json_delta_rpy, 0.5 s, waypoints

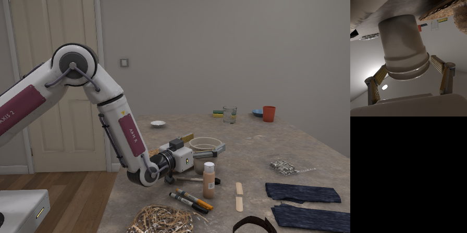R 686 251 111, 76 65 9, -65 76 1, 132. Camera 537 -625 428, 4 97 -25, 100 -5 0

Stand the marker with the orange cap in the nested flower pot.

{"arm": {"position": {"x": -30.6, "y": -36.4, "z": 58.1}, "rotation": {"roll": -2.0, "pitch": 25.6, "yaw": -8.8}}}
